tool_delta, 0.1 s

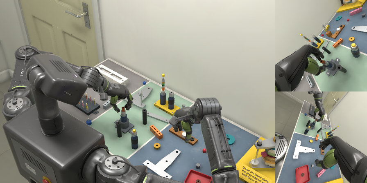R 126 922 908, 0 100 0, -40 0 92, 46, tips 15 17 124, 24 77 125, 7 77 126, -10 40 66, -21 39 60. L -100 1013 1157, 6 100 4, -92 7 -39, 24, tips 15 -27 124, 24 -67 125, 6 -66 125, -10 -40 63, -21 -39 58. Base. Camera 1926, -2 62 78, 100 3 0

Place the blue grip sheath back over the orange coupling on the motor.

R500500500500500500500t500500500m500500500r500500500l500500501 L500500500500500500499t500500500i500500500m500500500r500500503l500500501 B500500500
